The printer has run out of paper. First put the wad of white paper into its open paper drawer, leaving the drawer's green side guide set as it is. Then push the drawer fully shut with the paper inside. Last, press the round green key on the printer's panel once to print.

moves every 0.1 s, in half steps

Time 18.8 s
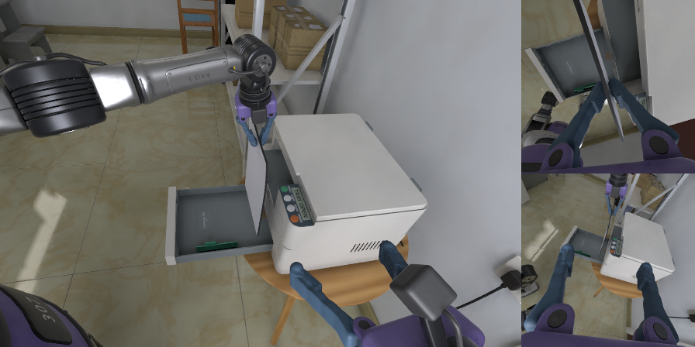C545 R531571288477543587596496527100e532609190 L509606384513599509597486520005e435554334

hold
hold
hold
L498512502e479530536
L494528501e456556564
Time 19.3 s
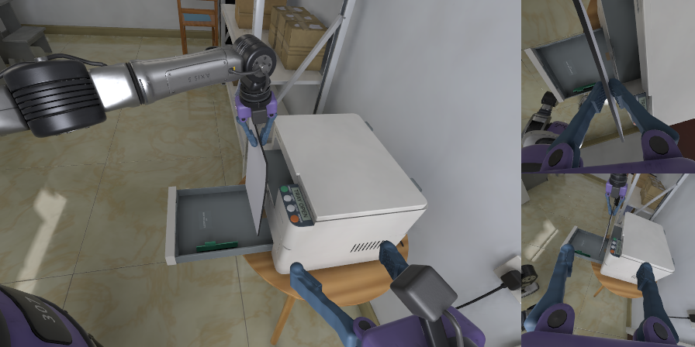C545 R531571288477543587596496527100e532609190 L509606384513599509597485520005e434557337

L477536498500500500500e438568577
L464536492e432568570
L452526492e430562558
L442524489500500500500e426560553
L442526489501500496500e423558547
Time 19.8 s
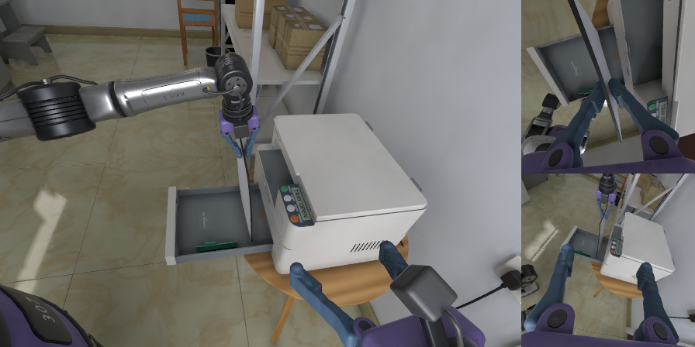C545 R531571288477543587596496527100e532609190 L499615382514598511597484520005e415575356

L450538490501500492500e425556535
L464552492502500486500e431556525
L479562495501500482500
L489570498503500479500
L496574499504500477500
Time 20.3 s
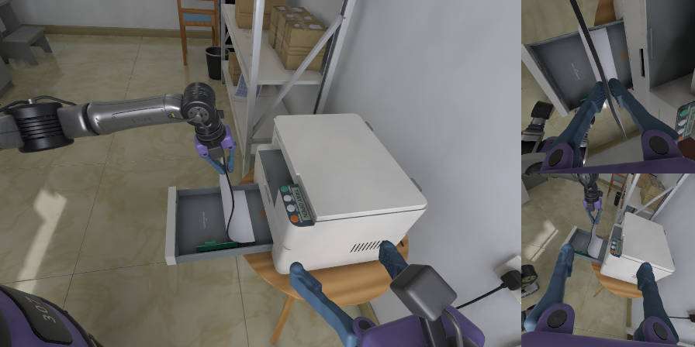C545 R531571288477543587596496527100e532610190 L490631380527595513594471519005e396591362

L494574499504500477500
L486572498504502477500
L475568496505502479500
L468564493503500483500e437550486
L464558492502500486500
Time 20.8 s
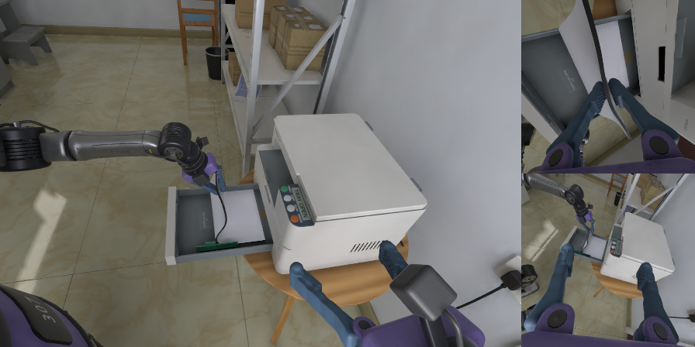C545 R531571288477543587596496527100e532609190 L485650379545588516587453517005e381605359

L460552492502500486500
L460546492502500488500
L462542492502500489500
L466538493502500489500
L469536495502500489500
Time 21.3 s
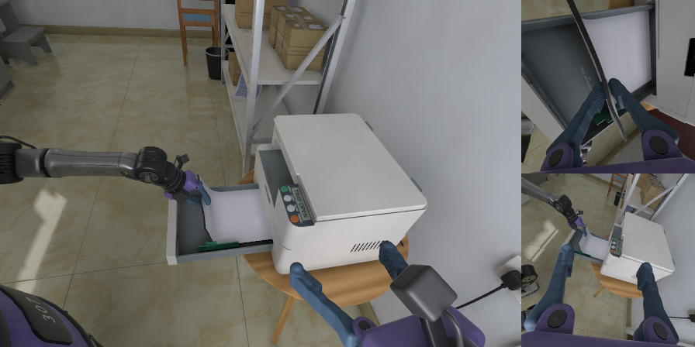C545 R531571288477543587596496527100e532610190 L474663377554582518581443516005e365612356

L473532494501500492500
L473530494501500492500
L475528496503500491500
L477526496501500492500
L485518496
